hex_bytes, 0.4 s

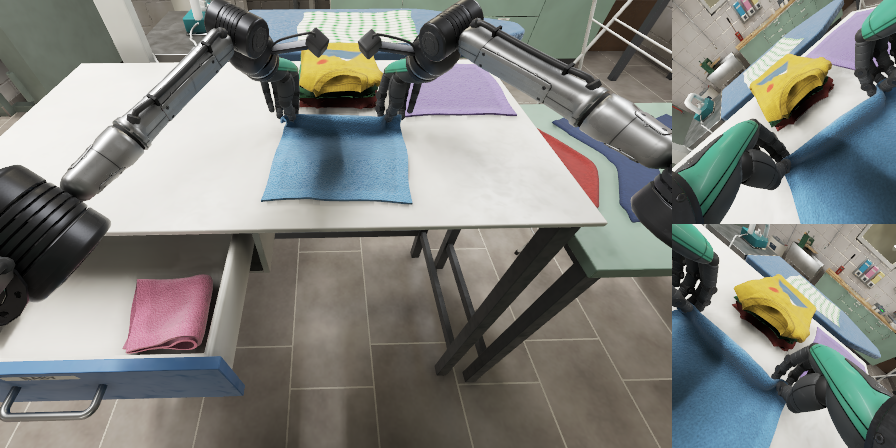R 105 345 568, -7 100 2, -15 -4 99, 0, tips 16 47 121, 29 57 125, 3 58 125, -12 52 122, -27 54 109. L -86 344 572, 7 100 3, -13 4 -99, 0, tips 14 -46 121, 16 -62 126, 3 -57 125, -13 -51 121, -27 -54 109. Base. Head 0 42. Camera 1283, 0 76 65, 100 0 0

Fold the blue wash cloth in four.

83E7376D56BD7FB7EDFFF8008008008008008007FF7EF7FF8007F28008057F480082C8BC6CE94880281CFFF8008008007FE80D80180080080080080080080180C800800800800800800
